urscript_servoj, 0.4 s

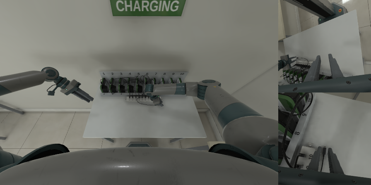R joints 59 23 -101 91 51 -98 -16, 521 -205 33, 2 -50 -87, -100 -6 1, 24. L joints 76 73 -101 105 117 -61 15, 457 353 219, -15 -55 -82, 0 83 -55, 28. Torso joints 913. Base. Head 0 56. Camera 127 2 805, 56 0 -83, 0 -100 0
servoj([1.0292, 0.3943, -1.7625, 1.5939, 0.8946, -1.7185, -0.2708]) # right
rq_move(208) # right
servoj([1.3303, 1.2808, -1.7566, 1.8359, 2.0402, -1.0733, 0.2654]) # left
rq_move(199) # left
set_torso([0.913])
set_base([0.000, 0.000, 0.0000])
set_head([-0.0016, 0.9767])

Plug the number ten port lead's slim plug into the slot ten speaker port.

servoj([1.0056, 0.3807, -1.7716, 1.5517, 0.8694, -1.6912, -0.2712]) # right
set_base([0.000, 0.000, 0.0001])
